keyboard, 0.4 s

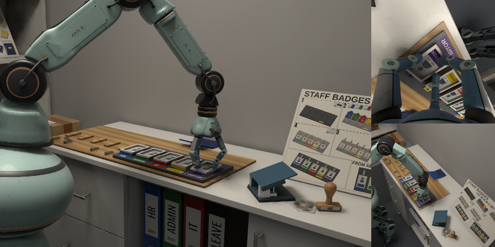R 64 429 1285, -5 100 -8, -98 -3 22, 43, tips 0 -33 145, 18 11 144, -26 24 145. Base. Camera 477, 0 23 97, 100 -2 0

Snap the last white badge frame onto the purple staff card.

> f9 i1 x15
